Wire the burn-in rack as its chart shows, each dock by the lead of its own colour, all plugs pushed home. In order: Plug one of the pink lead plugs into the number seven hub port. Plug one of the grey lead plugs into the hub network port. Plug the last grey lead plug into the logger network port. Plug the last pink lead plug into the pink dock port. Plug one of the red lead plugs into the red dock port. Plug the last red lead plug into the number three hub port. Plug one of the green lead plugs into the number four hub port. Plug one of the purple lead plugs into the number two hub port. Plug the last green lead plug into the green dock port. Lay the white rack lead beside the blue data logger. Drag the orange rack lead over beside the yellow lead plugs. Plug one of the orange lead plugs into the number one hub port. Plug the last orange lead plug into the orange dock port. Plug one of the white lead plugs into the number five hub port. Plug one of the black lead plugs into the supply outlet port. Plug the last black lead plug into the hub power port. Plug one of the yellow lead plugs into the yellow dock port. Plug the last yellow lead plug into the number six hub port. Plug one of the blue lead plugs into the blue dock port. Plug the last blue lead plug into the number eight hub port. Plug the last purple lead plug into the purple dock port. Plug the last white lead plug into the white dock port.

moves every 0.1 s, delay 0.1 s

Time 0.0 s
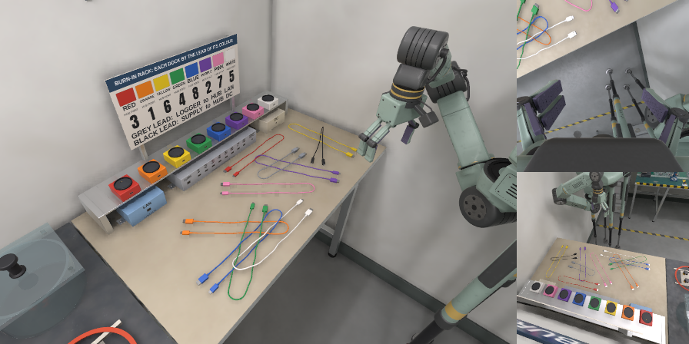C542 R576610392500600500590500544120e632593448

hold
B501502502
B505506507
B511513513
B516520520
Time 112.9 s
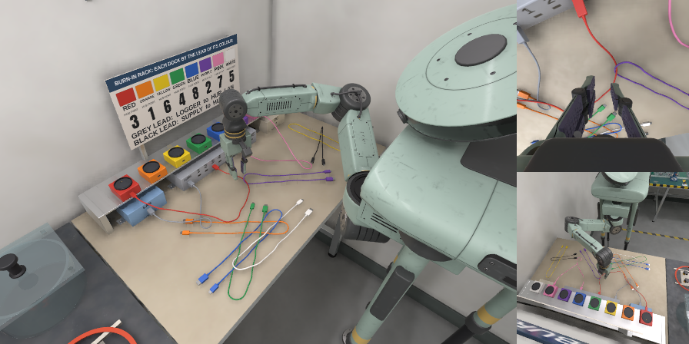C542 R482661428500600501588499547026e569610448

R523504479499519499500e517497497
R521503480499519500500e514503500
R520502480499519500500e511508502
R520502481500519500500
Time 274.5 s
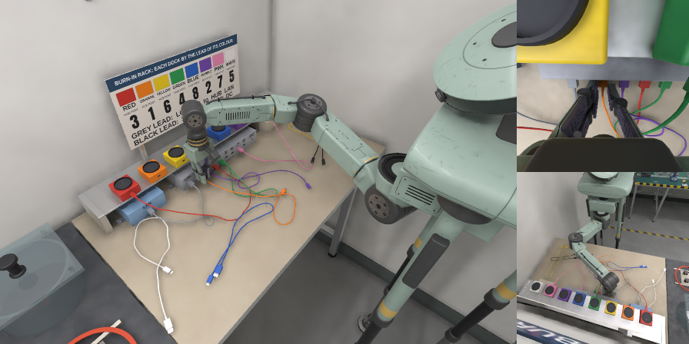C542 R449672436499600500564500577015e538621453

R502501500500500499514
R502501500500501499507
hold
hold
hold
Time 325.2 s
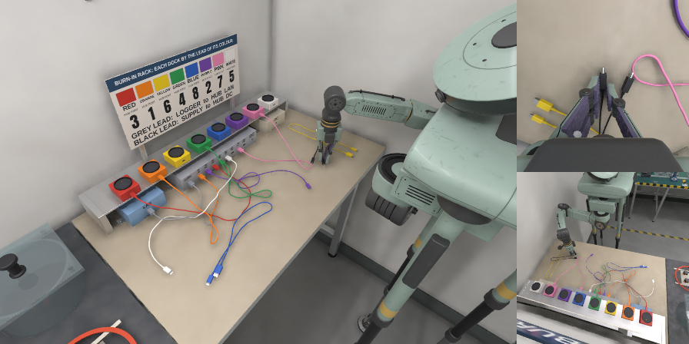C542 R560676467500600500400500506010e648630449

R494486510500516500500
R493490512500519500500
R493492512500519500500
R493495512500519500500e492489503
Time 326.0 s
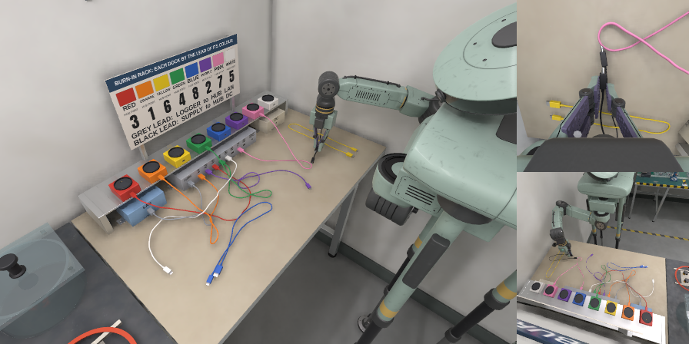C542 R555668476500600500415500552010e641621451

R493496512500519500500
R492497512500519500500
R492498511500518500500e491491502
R493498511501518500500
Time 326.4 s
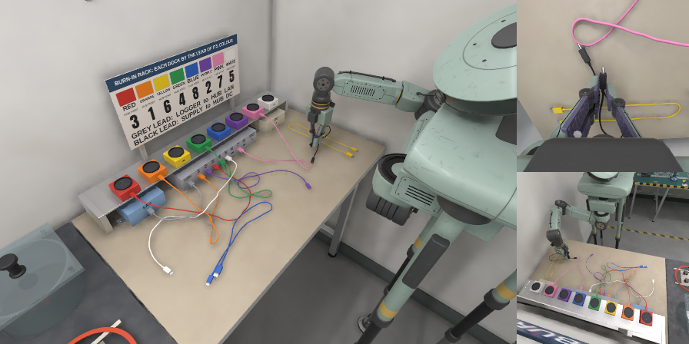C542 R552667481500600500433500574010e637617453

R493498511501519501500
R493498512500519501500
R493499512500519500500e490492503
R492500511500518500500
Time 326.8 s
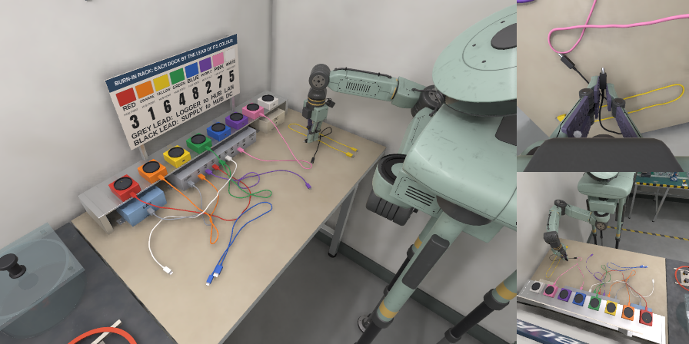C542 R549666486500600500455500590010e633614454

R492501512501519500500e490501507
R493502513501519500500e491510509
R493502512500518500500
R493502513500518500500
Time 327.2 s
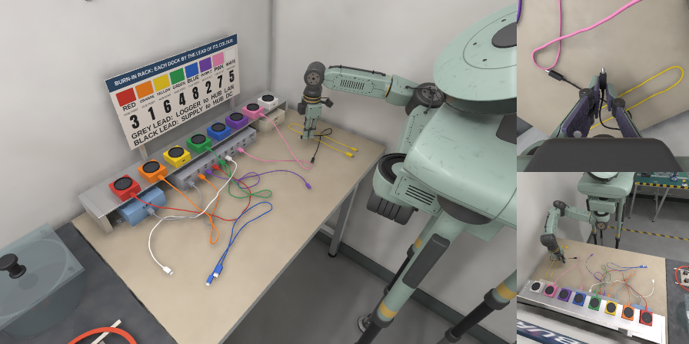C542 R546666491500600500482500598010e629614457

R492502513500519500500
R493503513500519500500
R493503512501519500500
R493502513501519500500e490495503
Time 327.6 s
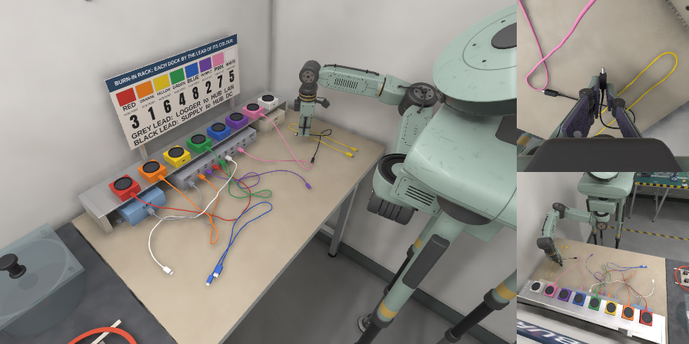C542 R543667496500600500506500600010e625615459

R492503513500519500500
R491504515500518501500
R490505516501518501500
R487505519501519500500e480499506
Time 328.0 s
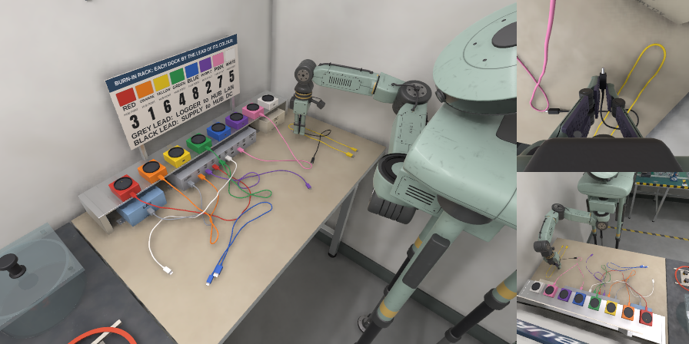C542 R540669502500600500536500593010e620614461

R483506522500518500500
R478507526500516500500
R476507527501513500500
R478506521501507500500e471504508
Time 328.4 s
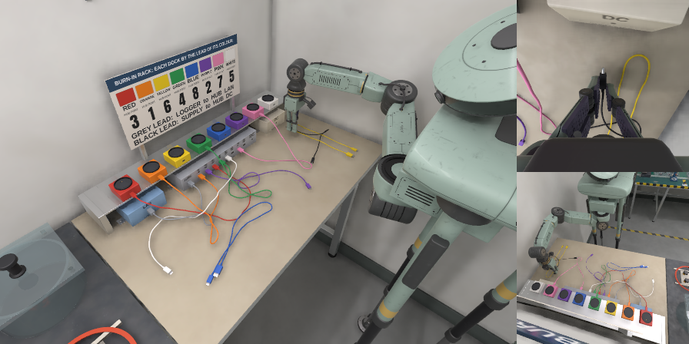C542 R533671512500600499559500581010e610615465

R484503514501503500500
R491501507
R495500504
R497499503
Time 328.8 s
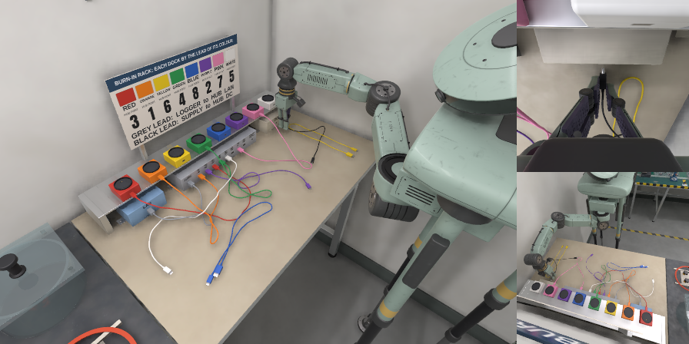C542 R526673518501600500565500576010e600617467

R497499502
hold
hold
hold
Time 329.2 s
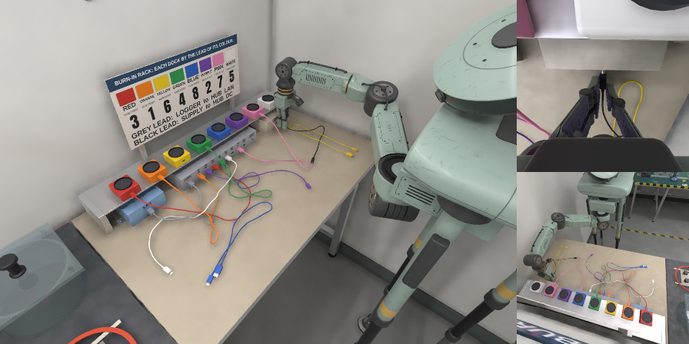C542 R525672519500600500564500576010e599617467

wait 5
R498500502
R497500503
R497501503
R498501502
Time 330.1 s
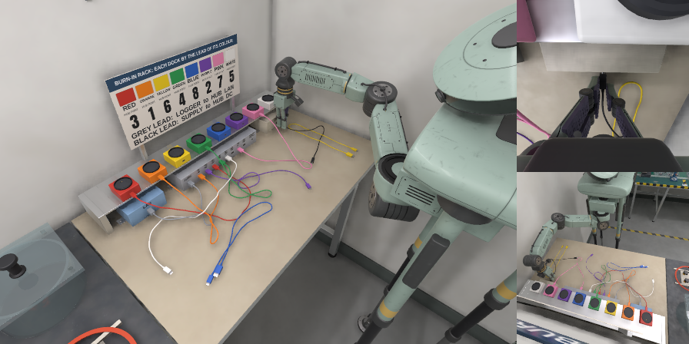C542 R524672520500600500564500577010e598618468

R498501501
R498501501
R498501502
R498501502
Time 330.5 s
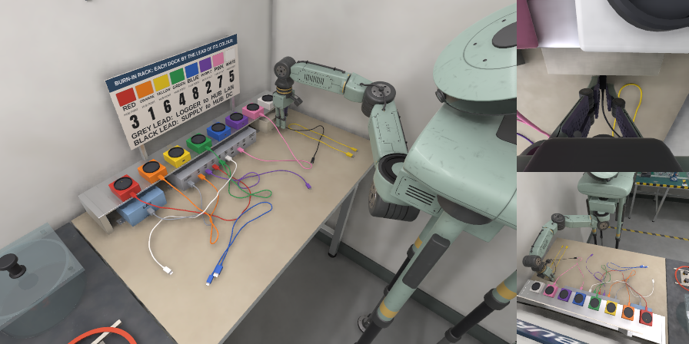C542 R524672520500600500564500577010e597618468

R498501502
hold
hold
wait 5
R497501502
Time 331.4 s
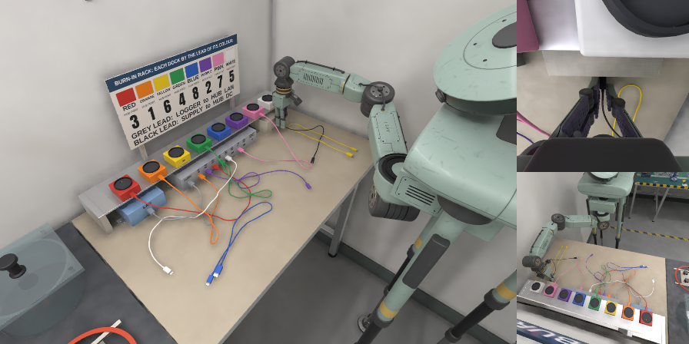C542 R523672520501600500564500577010e596618468

R496501503
R496501504
R495502504
R495502504
